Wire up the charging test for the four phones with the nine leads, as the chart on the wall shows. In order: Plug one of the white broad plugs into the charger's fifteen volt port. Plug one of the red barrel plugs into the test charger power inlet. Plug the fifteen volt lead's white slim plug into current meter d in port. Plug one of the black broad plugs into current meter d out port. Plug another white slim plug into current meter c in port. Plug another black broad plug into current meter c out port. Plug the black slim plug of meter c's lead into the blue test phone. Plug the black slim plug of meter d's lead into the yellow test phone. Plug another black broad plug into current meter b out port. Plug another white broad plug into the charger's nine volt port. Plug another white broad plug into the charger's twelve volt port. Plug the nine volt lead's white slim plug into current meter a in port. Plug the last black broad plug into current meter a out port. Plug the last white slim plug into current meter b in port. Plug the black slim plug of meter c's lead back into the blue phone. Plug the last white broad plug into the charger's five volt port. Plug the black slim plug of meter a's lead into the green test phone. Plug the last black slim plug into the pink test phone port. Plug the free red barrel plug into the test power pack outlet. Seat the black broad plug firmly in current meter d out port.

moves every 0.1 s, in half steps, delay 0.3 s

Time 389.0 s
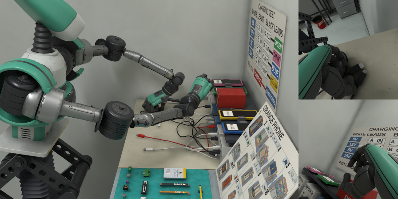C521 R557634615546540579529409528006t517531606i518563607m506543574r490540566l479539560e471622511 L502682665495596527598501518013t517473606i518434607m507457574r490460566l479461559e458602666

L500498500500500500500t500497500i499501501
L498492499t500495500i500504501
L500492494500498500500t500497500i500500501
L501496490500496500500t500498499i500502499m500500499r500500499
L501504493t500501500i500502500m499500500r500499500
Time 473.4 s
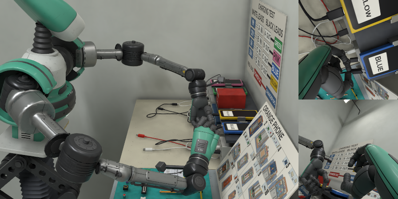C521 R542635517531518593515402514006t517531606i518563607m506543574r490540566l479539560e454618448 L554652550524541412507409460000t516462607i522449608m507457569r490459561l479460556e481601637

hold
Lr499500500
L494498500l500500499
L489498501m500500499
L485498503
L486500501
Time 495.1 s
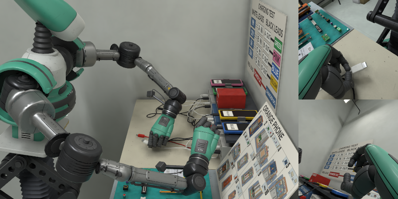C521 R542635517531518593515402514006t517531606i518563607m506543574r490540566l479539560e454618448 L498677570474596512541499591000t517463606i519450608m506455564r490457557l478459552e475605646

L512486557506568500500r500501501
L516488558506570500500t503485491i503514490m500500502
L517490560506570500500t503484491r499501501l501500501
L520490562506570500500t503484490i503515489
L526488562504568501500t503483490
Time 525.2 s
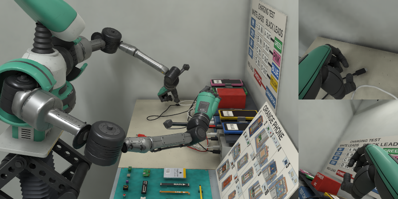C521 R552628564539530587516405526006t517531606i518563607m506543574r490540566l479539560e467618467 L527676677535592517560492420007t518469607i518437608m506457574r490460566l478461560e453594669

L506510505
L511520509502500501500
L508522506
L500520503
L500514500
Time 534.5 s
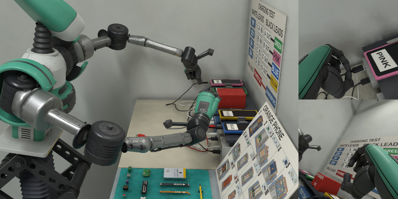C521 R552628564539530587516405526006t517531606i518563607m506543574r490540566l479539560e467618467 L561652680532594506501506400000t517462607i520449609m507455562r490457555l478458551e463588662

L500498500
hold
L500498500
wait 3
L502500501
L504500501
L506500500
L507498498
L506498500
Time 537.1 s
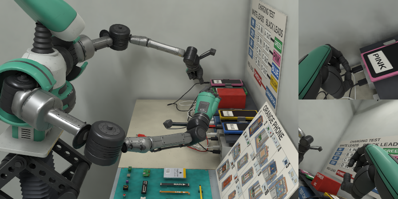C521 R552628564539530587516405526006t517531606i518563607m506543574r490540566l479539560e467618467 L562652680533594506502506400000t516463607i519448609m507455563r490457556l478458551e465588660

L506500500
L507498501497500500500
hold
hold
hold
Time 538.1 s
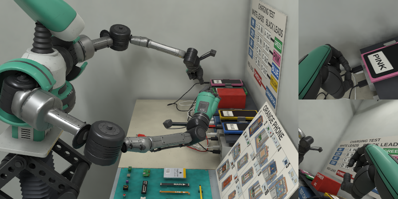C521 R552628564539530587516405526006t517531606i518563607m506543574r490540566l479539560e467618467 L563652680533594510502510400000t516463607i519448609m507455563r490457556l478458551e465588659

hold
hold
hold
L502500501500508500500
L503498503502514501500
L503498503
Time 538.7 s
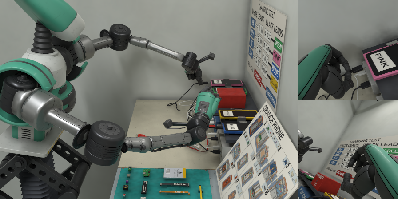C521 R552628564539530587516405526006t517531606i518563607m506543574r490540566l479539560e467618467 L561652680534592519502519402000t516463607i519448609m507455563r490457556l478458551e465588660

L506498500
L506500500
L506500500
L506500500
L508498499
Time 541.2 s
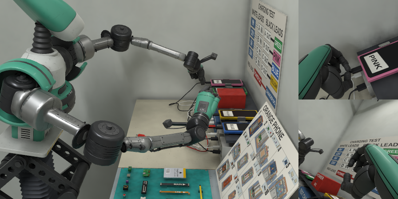C521 R552628564539530587516405526006t517531606i518563607m506543574r490540566l479539560e467618467 L565652680534593517496520402000t514463607i519448609m507455563r490457556l478458551e467589658

L493500499
hold
hold
hold
Lt504483489i503516488
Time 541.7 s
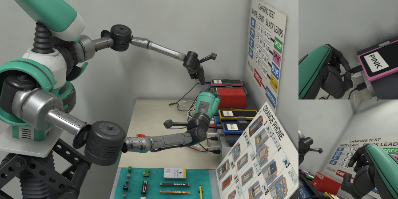C521 R553628564539530587516405526006t517531606i518563607m506543574r490540566l479539560e467618467 L564652680534593517496519402000t515463607i519448609m507455563r490457556l478458551e466588659

Lt501494497i501506496
Lt500501500i500499500
Lt500502500
Lt500503500i500498501
Lt500504500i499494500m500501502r500501501l500501501
Lt501508500i499489499m500501505r500500503
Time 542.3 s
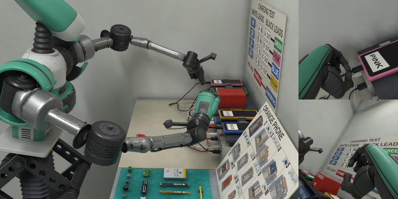C521 R552628564539530587516405526006t517531606i518563607m506543574r490540566l479539560e467618467 L564652680534593517496519402000t516463607i519449609m507455563r490457556l478458551e466588659

Lt501505499m500502507r500501504l501502505
Lt501501499i499495499m499501507r500503505l501501504
Lm499500506r500502506
Lr500500503l501501503
Lr500499503
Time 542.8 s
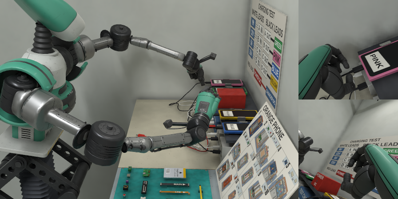C521 R552628564538530587516405526006t517531606i518563607m506543574r490540566l479539560e467618467 L564652680534593517496519402007t517470607i518439608m507456567r490457559l478460553e465588659

L497496500m500500502r500500502l500501503
L477474502
L453454499500496500500
L432458478497476500500r500501501e469478524
L423476452496454499500e493480502
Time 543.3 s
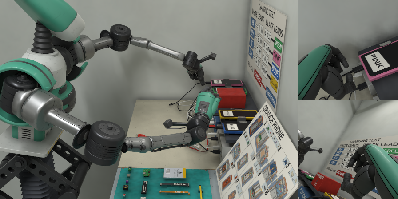C521 R552628564538530587516405526006t517531606i518563607m506543574r490540566l479539560e467618467 L564651680534593517496519402006t517468606i518437608m506457573r490459565l479461558e465588659

L431490430494438498500
L443496419493430499500
L447500415493426499500
L445500416494424498500
L445500416494424495500e540490450
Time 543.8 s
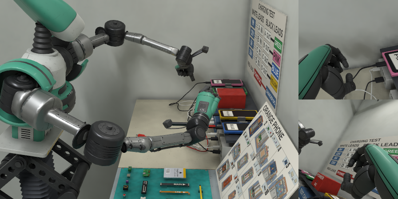C521 R552628564538530587516405526006t517531606i518563607m506543574r490540566l479539560e467618467 L547644672530592523524516404006t517468606i518437608m506457574r490460566l478461559e461584663

L447498418494426495500e536466446
L448496416497426495500e531460445
L447498418497424495500e523468454
L448496419497424495500e516476469
L447498420497424495500e506492487
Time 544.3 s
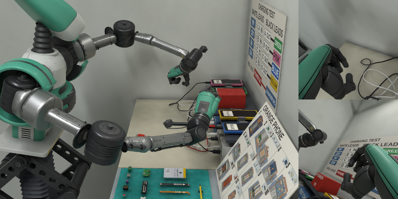C521 R552628564539530587516405526006t517531606i518563607m506543574r490540566l479539560e467618467 L532644650515593533579509440006t517468606i518437608m506457574r490460566l478461559e472581650

L445502419500424494500e500504503
L448496419500424494500
L447498420501424493500
L446500422501424493500
L446510422502424494500
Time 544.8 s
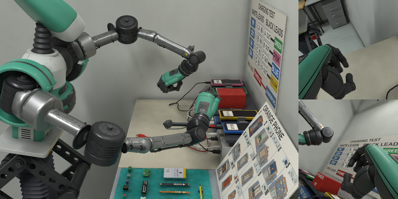C521 R552628564538530587516405526006t517531606i518563607m506543574r490540566l479539560e467618467 L518644629496593537600502504006t517468606i518437608m506457574r490460566l478461559e475577644

L447526423501426496500
L455560433503434497500
L462592443503444497500e489548528
L466610450501452498500e495558522
L470610456501456498500e495546515
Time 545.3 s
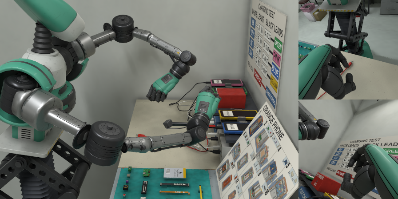C521 R552628564538530587516405526006t517531606i518563607m506543574r490540566l479539560e467618467 L503646608479593531575495566006t517468606i518437608m506457574r490460566l478461559e470577652

L475590465503464497500e498538509
L482566474501474498500e494536510
L490536487498486499500e495528509
hold
hold
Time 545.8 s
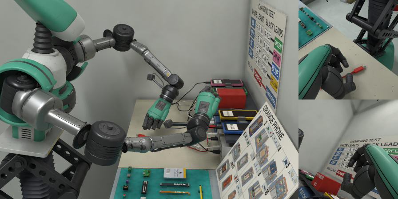C521 R552628564538530587516405526006t517531606i518563607m506543574r490540566l479539560e468618467 L494671595469592523542491590006t517468606i518437608m506457574r490460566l478461559e469588656

hold
L497508500501502498500
L495518503501504498500
L496522505
L499520502
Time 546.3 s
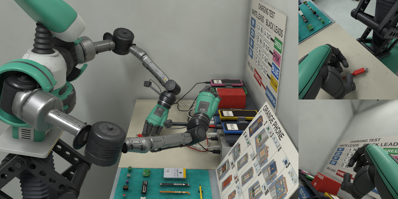C521 R552628564538530587516405526006t517531606i518563607m506543574r490540566l479539560e468619467 L493676594468592521536492593006t517468606i518437608m506457574r490460566l478461559e468592657

L500514500
L500508500
hold
hold
hold
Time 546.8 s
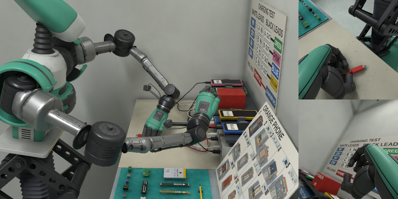C521 R552628564539530587516405526006t517531606i518563607m506543574r490540566l479539560e468619467 L492681594468592522538491592006t517468606i518437608m506457574r490460566l478461559e469594656

Lt500495500i501505500
hold
Li501505499
Li500506499
Li500505500
Lt500499500i500505500
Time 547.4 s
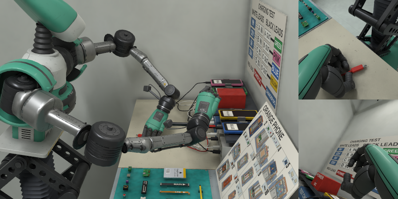C521 R552628564539530587516405526006t517531606i518563607m506543574r490540566l479539560e468619467 L492681594469592522538491592000t517464606i519441608m506457574r490460566l478461559e469594656

Lt500498500i500504500
Lt500497500
Lt500499500i500502500
Lt501494496i501507495m500500499r500499499
Lt502486491i503514490m500500497r500500497l501499498
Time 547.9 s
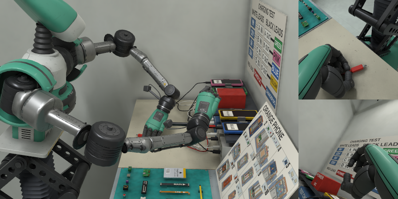C521 R552628564538530587516405526006t517531606i518563607m506543574r490540566l479539560e468619467 L492681594469592522538491592000t517463606i519447608m506457574r490460566l478461559e469594656

Lt503480486i504519485
Lm500500497r500500497l501499497
Lt503479486i505519485m500500497r500500497
Lm500500497r500500497l500500498
L503482503500504500500m500500497r500500497l500500498
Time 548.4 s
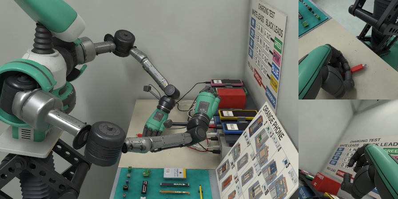C521 R552628564538530587516405526006t517531606i518563607m506543574r490540566l479539560e468619467 L492681594469592522538491592000t518462606i519447608m506457572r490460564l479461557e469594656

L508452506498508499500
L517436511498524499500i505520484m500500497r500500497l500499498
L526438519499548502500
L530446523499566502500m500500497r500499497l500499498
L533454523499570502500
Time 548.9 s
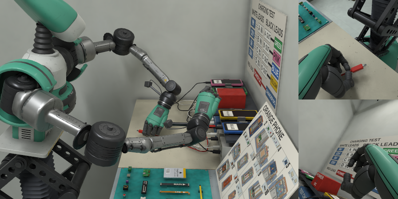C521 R552628564538530587516405526006t517531606i518563607m506543574r490540566l479539560e468619467 L493675595470593523542491590000t517462607i519447609m506457567r490460560l479460554e469592656

L533460523499572502500
L532460524500572503500m500499498r499499499l500499499e525476455
L533462526500572503500
L535464524500572503500
L539472523502572501500m500499500r500498499
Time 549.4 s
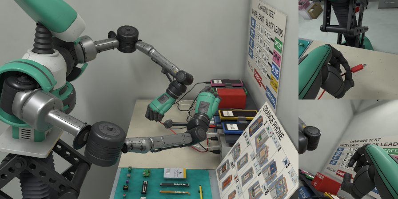C521 R552628564539530587516405526006t517531606i518563607m506543574r490540566l479539560e468619467 L502662602487593534586493551000t517462607i519447609m506457564r490459557l478459552e475588648

L546476521503570500500
L550480522503570500500
L549480523502572501500
L549480523502572501500
L549480523501572498500e496474499
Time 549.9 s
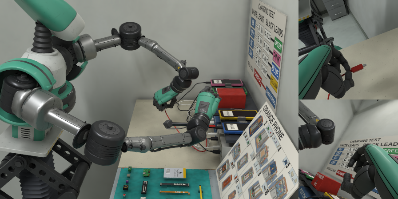C521 R552628564539530587516405526006t517531606i518563607m506543574r490540566l479539560e467618468 L514654608509593535599494489000t517462607i519447609m506455563r490457556l478458551e479583640

L551482523501572498500
L551484523501572498500
L554488520501570496500
L558494518501570493500
L563500512501570493500
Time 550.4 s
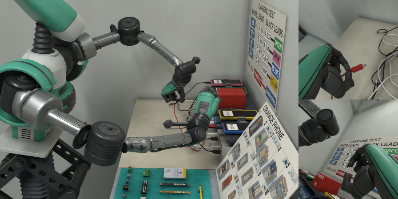C521 R552628564538530587516405526006t517531606i518563607m506543574r490540566l479539560e467618467 L528649614528593522572494431000t517462607i519447609m506455563r490457556l478458551e478577639

L567502510500570494500
L566504506500562494500e487512528
L560504504500548494500e492516522
L543504502500532497500e497510510
L523500501e500502503
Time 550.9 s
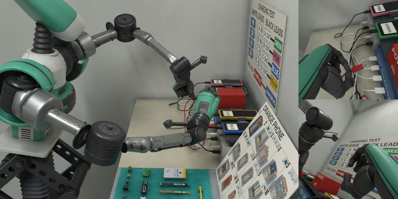C521 R552628564538530587516405526006t517531606i518563607m506543574r490540566l479539560e467618467 L545648617539592499517492402000t517462607i519447609m506455563r490457556l478458551e474575645

L506500500e499504502
hold
hold
L508498499499506507500
L515498497500510513500
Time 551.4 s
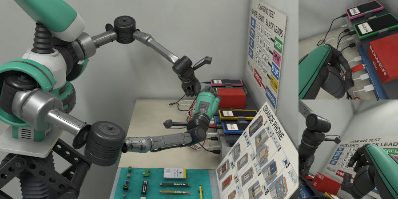C521 R552628564539530587516405526006t517531606i518563607m506543574r490540566l479539560e467618467 L553649616540591491498492400000t517462607i519447609m506455563r490457556l478458551e473577648

L518498497500510513500
L517498499501506508500
L510498498500504503500
hold
L500498500
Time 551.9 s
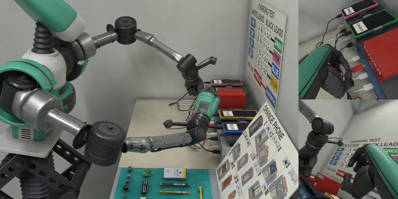C521 R552628564539530587516405526006t517531606i518563607m506543574r490540566l479539560e468618467 L556649616532594489493491401000t517462607i519447609m506455563r490457556l478458551e474578646

hold
hold
L502498501
L503498503
L504498501
L506500500
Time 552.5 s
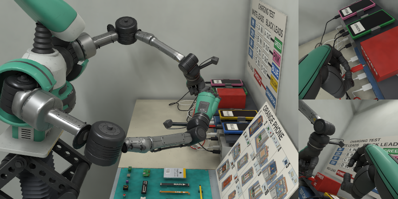C521 R552628564539530587516405526006t517531606i518563607m506543574r490540566l479539560e467618467 L557649616532594489491491401000t517462607i519447609m506455563r490457556l478458551e474578645

L506500500
L506498500
L506498500
L506498500
L507498501
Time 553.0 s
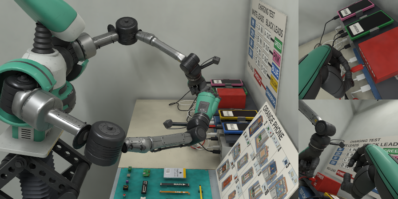C521 R552628564539530587516405526006t517531606i518563607m506543574r490540566l479539560e467618467 L558649616532594489491491401000t517462607i519447609m506455563r490457556l478458551e475578645

L508498499
hold
L506500500
hold
hold
